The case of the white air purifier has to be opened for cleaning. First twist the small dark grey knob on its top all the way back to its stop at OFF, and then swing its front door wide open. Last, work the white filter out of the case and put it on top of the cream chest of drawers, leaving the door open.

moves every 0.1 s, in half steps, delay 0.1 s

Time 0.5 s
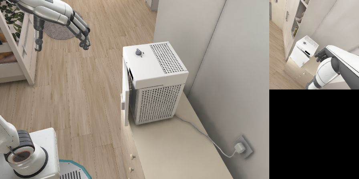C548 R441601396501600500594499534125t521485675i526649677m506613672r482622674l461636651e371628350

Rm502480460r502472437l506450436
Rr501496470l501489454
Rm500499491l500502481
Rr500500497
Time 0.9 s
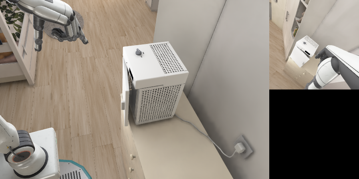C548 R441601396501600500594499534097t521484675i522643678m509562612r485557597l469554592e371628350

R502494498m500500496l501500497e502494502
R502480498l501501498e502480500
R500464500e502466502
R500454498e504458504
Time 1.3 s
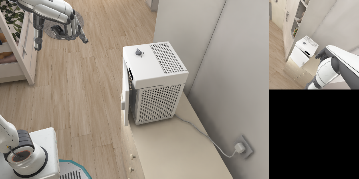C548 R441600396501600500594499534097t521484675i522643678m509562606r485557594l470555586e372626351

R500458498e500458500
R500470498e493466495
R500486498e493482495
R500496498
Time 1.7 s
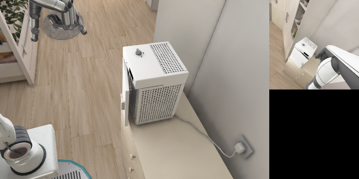C548 R441591396501600500594499534097t521484675i522643678m509562606r485557594l470556585e372618351

hold
hold
hold
R511504509502510500500t500505501i500496500
R524510522504520502500t500511501i500491500
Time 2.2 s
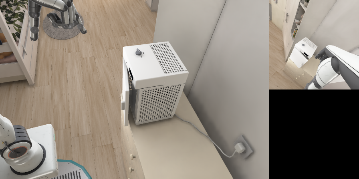C548 R441591396501600500594499534097t521484675i522643678m509562606r485557594l470556585e372617350

R538518539506534501500t500514501i500492499
R549524551508544497500t500513500i500494498
R557530565508552495500t500512500i500493499
R559532571509556493500t500512500i500488500
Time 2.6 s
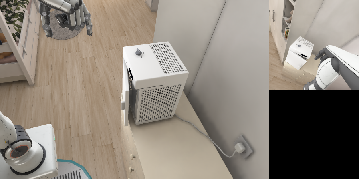C548 R449594404501600505599498510076t522500677i522632678m509562606r485557594l470556585e375617353

R557536573511558489500t500512500i500487500
R555538569513558487500t500511500i500487500
R551542565513556485500t500510500i500487500
R551544565514554483500t500510500i500488500
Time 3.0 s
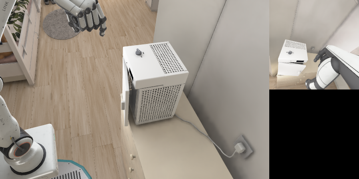C548 R462602420511599511594493467053t522515677i522616678m509562606r485557594l470556585e382618362

R551550565514554481500t500510500i500490500
R548552564516554478500t500509500i500496500
R546556562516552476500t500499500
R546558560518552476500t500507499i500489499m500500498r500501498l500500498
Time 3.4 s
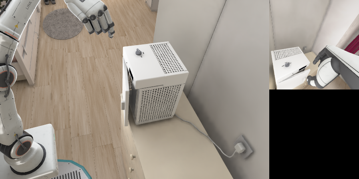C548 R475614436533594513567486427033t522528677i522603678m509562606r485557594l470556585e389621378

R546560560518550474500t500502500i500499500m500501500r500501500l500499500
R546562560519548472500t500507499i500495499l501500500
R544564558519546470500t500501500i499503500m500500501r500500501
R541566552521544468500
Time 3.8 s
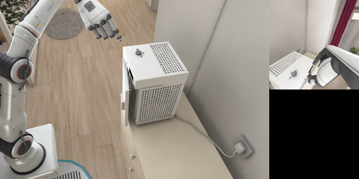C548 R485625448552585509537487408028t522531676i522599678m509562605r486557593l470555585e394627390

R539564546519540468500
R532558539517534470500
R523546528512526479500
R513528515509516485500
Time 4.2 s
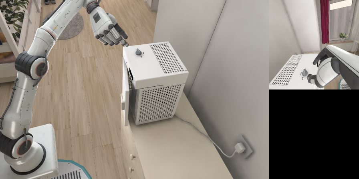C548 R495638459572569501505496400028t522532676i521601678m509562605r486557594l470556585e401639406

R504512504
R500502498502502498500
hold
hold
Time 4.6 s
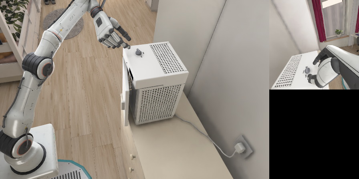C548 R497642461577564497497500400028t522532676i521601678m509562605r486557594l470556585e403643410

hold
hold
R497496494
R495496492
R495496492
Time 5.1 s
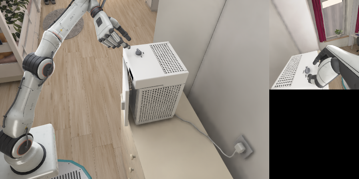C548 R497642461577564497497500400028t522532676i521601678m509562605r486557594l470556585e403643410

hold
hold
R513504491
R529510487
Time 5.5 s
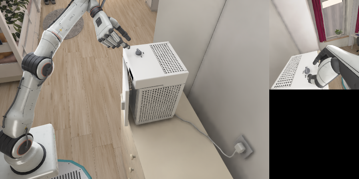C548 R498642460577564497497500400028t522532676i521601678m509562605r486557594l470556585e403643409

R541514484
R543516484
R539520484
R533524487
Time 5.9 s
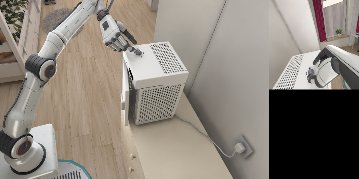C548 R506646458577564497497500400028t522532676i521601678m509562605r486557594l470556585e406643409

R519522492500500500500
R505518493
R498516496
R496514496
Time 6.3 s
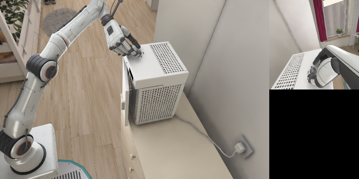C548 R510651457577564497496500400028t522532676i521601678m509562605r486557594l470556585e408643408

hold
R498502496
Rt498499501
Ri500501501
R500500496t498501500i500499500
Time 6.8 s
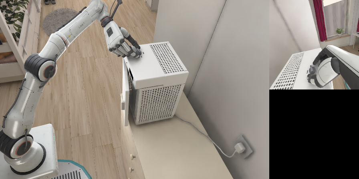C548 R510652457577564497497500400028t523532677i521601678m509562605r486557594l470556585e407642407

R500494496t498505500i500496500
R500488496i500495500
R500488496t499505500
Rt500505500i499495500
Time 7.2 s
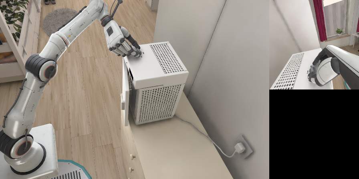C548 R510651457576564497497500400022t521537677i522597678m509562605r486557594l470556585e407643407

Rt500504500i499495500
Rt500499500i500494500
R498498496i500494500
Ri501494500
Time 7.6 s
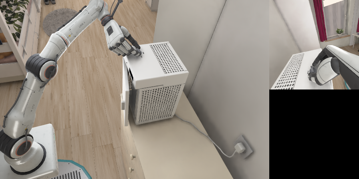C548 R510651457577564497497500400017t521538677i522592678m509562605r486557594l470556585e408643407

Ri501494500
Ri500497500
Rt501508499i501493498m500500499r500500499l500500499
Rm500500496r500500496l500500497
Rt500509498i501492497m500500495r500500496l500500496
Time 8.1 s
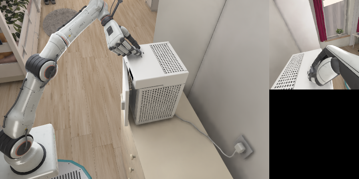C548 R510651457577564497496500400015t521539677i522587679m509562605r486557593l470556584e407643407

Rt500509498i501491497m500500495r500500496l501501496
Rt500510498i501490497m500500495r500500496l501501496
Rt500510498i501490498m500500496r500501496l501501497
Rt501512497i502489497m500500496r500501497l500501497
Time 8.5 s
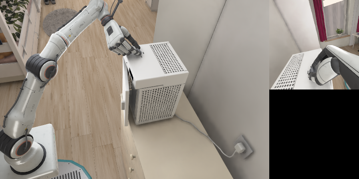C548 R510651457577564497496500400013t521540677i522586678m509562599r486557588l470557579e408643407

Rt501513497i502488497r500502498
Rt501514497i502487496r500502498
Rm500500499
Rt500515496i502486495
R499496494500494502500t501516496i503485495m500501498l501500499
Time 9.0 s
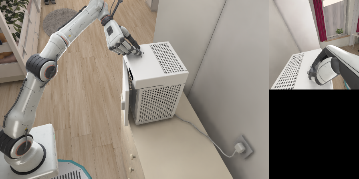C548 R510651457577564497496500400012t522541677i522585678m509562595r486560584l469558576e408643407

R499496494501488506500t501517495i503484494r499500499
R501496492501478508500t501518495i503483494m500500498r499500498
R503494490499472510500t501519495i502484495l500501499
R505494487499466514500t502518495i502483494m500500498r500501498l500501499
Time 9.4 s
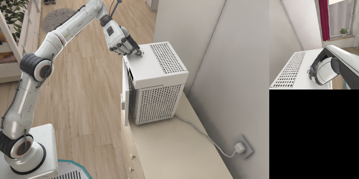C548 R510651457573568505508499400009t521543676i523583677m509563593r486559583l469558575e405638403

R505494489498464516500t503520495i503482494l500501499
R505494489498462516500t504520494i503481493m500501498r500501498l500500499
R505496491497464514500t504522494i503480493l500500499
R505496491497474510500l501500499
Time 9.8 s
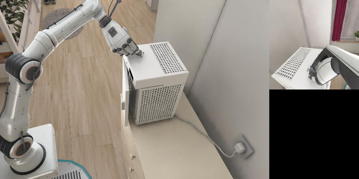C548 R510650456562576521533500406009t519543676i522583678m509564591r486560581l469559574e400629391

R503498494499484506500
R504498496498486504500
R504498496498488504500
R504498496498488504500t507521494m500500499r500501499l500501499
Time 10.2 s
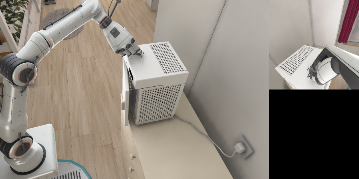C548 R511650456555579527545499411008t519544676i522582678m509564590r486560580l469559573e398626385

R504498496499486506500
R506498495497478508500t506521494i504479492
R506498495495470511500
R506496495493464513500
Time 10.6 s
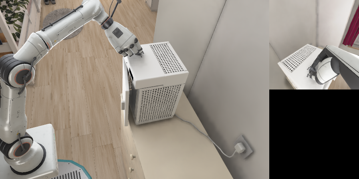C548 R511650456547582532557499418004t521547675i523581678m510564589r486561579l469560572e397625382

R508496495493464513500t504515496i502483494
R506496497491464511500t503508498i500489497m500500499
R506498499491464511500t503508498i500491497
R506498499491464509500t503510497i501489496
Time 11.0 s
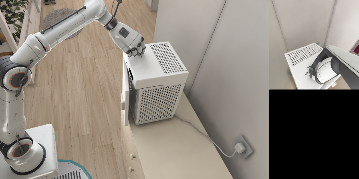C548 R512650456530588536577499436004t521547676i523581678m510564589r486561579l469560572e397623378

R506498501489464509500t503513496i502487495
R504498502489464507500t502516496i502486495
R504498504489464507500t502518495i503483494
R502498504488466505500t503520494i503482493
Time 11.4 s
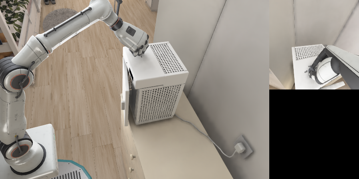C548 R512650456515593533591500460004t522547676i523580677m510564588r486561579l468560572e399623376

R502498504488466505500t503519494i503481493
R502498504488464505500
R502498504486464503500
R501498506486464501500
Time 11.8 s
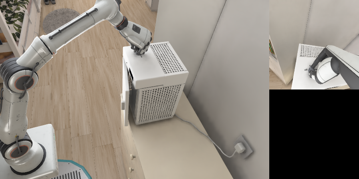C548 R513650457503597524599499489004t522547676i523579677m510564588r486561579l468560572e404625377

R499500506488464501500
R499500506488464501500
R499500506486464501500
R497500506486464499500
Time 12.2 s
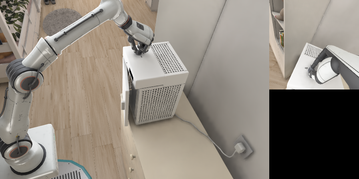C548 R513650457499599516599499512003t522547676i523579677m510564588r486561579l468560572e406626378

R495500507486466497500
R494500505488466497500
R495500507488464497500
R492500505487464495500
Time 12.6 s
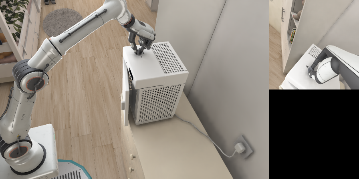C548 R513650458499600505592499538003t523547676i523578677m510564588r486561579l468560572e410629380

R492500505487464495500
R492500505487466495500
R490500505487466493500
R490500503489464491500
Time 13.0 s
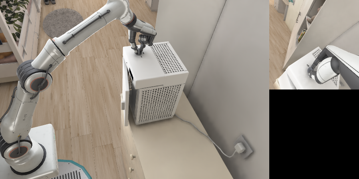C548 R513650458505600495579500561003t524547676i523578677m510564588r486561579l468560572e413630381

R488502503491464491500
R488502503491466493500t499520493i503484494
R488502503491470493500
R490502503493478495500t495519493
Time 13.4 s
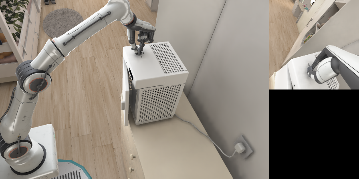C548 R513649458514598490561499579003t528547676i523579677m510564588r486561579l468560572e412630381

R492500501498484498500
R494500501498490500500t492519493i503482493
hold
hold
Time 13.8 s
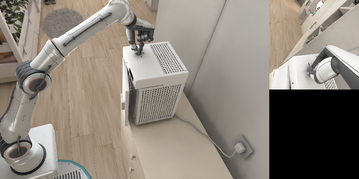C548 R513649458518598489554500584004t530547676i523580677m510564588r486561579l469560572e412629380

R498498498500500500500t489519494
hold
hold
hold
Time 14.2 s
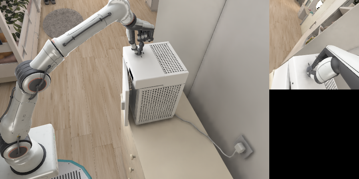C548 R513649458518598489554499584004t530547676i523579677m510564588r486561579l469560572e412629380

Rt488520493
Rt493514496i503486495
R498496498t497505499i501495499
R498492498t500499500i500501500
R496478498
R491462495500502500500t499499500i500502500
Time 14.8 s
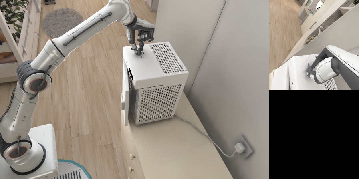C548 R514649458518598489554500584006t532545677i523580678m510564588r486561579l468560572e413630380

R477448486502516504500t498499500i499502500
R457452474505530508500t497495500i499509500m500498504r500498503l501498503
R442470463507544511500t494492500i499512500m500499506r500496505l500498503
R433484456507554511500t494495500i499510500m499499511r500497509l501497507
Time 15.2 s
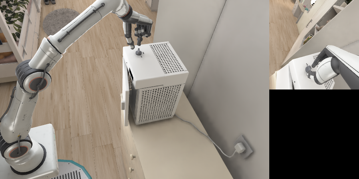C548 R507640455513599490566499575012t529541677i522586678m510563591r486560581l469558574e412630381

R435500454507558511500t495498500m499499509r500499506l501499504
R441510455507558511500m499501506r500500504l502497505
R450522457507558511500t498500500m500500503r500500503l501498504
R456528458507558511500m500500503r500500503
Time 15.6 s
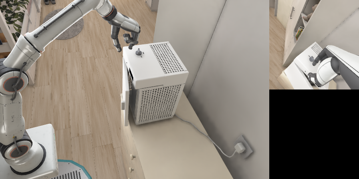C548 R493640446500600495591502540020t523538677i522595678m509562601r486557589l470555580e397622372

R462534459505558512500m500500503r500500503l500500502
R468538461505558510500m500500503r500500503l500501502
R472544464505560508500
R476546462505560506500
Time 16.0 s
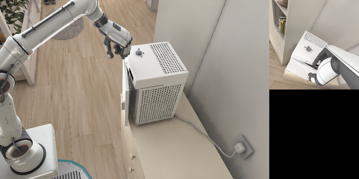C548 R485649438492600505599508493019t522538677i522595678m509561605r486557594l470555584e387619365

R478550462504560502500
R478554460504558498500
R480558458504558496500
R482562456505558491500
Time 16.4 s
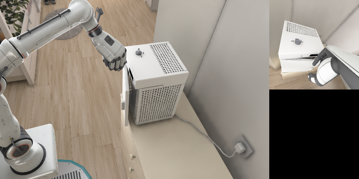C548 R481659432496599512589509456019t522538677i522595678m509561605r486557594l470555584e384618362

R485568453505558489500
R488570455505558485500
R492574457504558483500
R494578460504556482500
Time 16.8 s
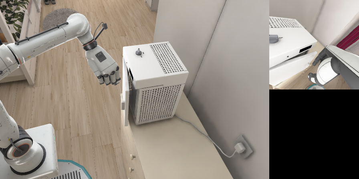C548 R479674423512598517563506423019t522538677i522595678m509561605r486557594l470555584e379617358

R500580462504556480500
R505580465504556480500
R505572471502550480500
R506562475502544482500
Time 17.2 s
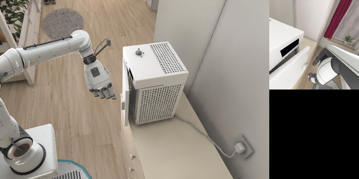C548 R480691415533594512527503404019t522538677i522595678m509561605r486557594l470555584e380617359

R504546480501532486500
R505528485499522492500
R501512492500510496500
R500504496
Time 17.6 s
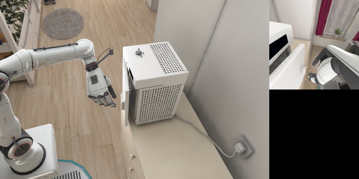C548 R482699412543590504506502400019t522538677i522595678m509561605r486557594l470555584e384618364

hold
hold
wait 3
R500500500
hold
